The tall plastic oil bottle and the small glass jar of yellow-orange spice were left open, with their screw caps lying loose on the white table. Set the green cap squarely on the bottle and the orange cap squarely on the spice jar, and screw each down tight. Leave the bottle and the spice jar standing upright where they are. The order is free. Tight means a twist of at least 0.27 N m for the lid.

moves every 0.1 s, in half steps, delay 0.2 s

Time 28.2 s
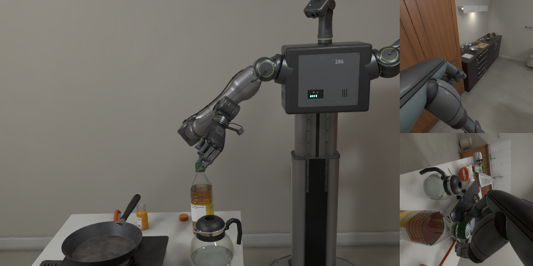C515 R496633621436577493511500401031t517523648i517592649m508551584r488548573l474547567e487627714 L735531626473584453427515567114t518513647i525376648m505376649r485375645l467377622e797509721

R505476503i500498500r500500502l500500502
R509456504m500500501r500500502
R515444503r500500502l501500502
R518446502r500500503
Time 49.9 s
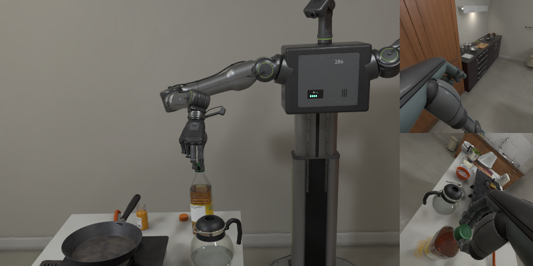C515 R495632619500600500481500402027t512532647i529575649m507578648r488551567l474550560e468590725 L735531626473584453427515567114t518513647i525376648m505376649r485375645l467377622e797508721

hold
Rt505533488i497484494
R502498504
hold
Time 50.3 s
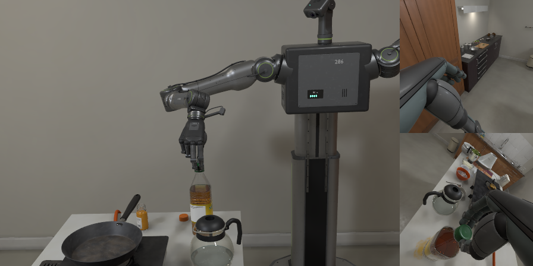C515 R495632619500600500481500402027t511532647i529575649m507578649r488551567l474550560e468589725 L735531626473584453427515567114t518513647i525376648m505376649r485375645l467377622e797508721

hold
R502496504
hold
hold
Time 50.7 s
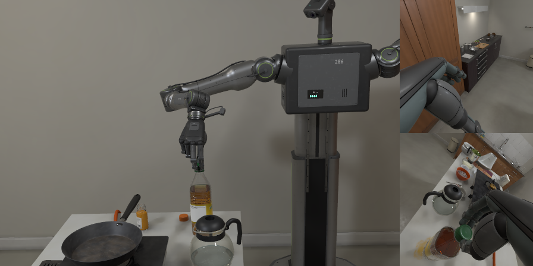C515 R495632619500600500481500402026t509532647i529574649m507578649r488551567l474550560e468589725 L735531626473584453427515567114t518513647i525376648m505376649r485375645l467377622e797508721

Rt503517496i498492498m500492497
Rt501500500i500499500m500499500
Rt500499500i500501500m500501500
hold
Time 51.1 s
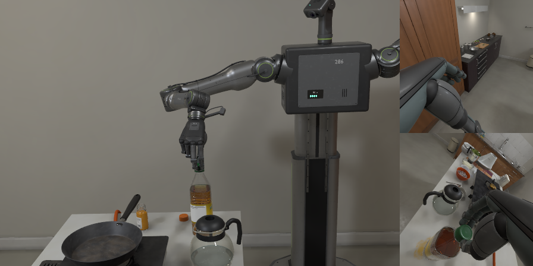C515 R495632619500600500481500402027t509532647i529575649m507579649r488551567l474550560e468589725 L735531626473584453427515567114t518513647i525376648m505376649r485375645l467377622e797508721

Rt500500499i500501500m500501500
Ri500501500m500501500
Rt501495500i500505500m500504500r500500501l500500501
Rt505493501i499511500m500509500r500500504l500499502
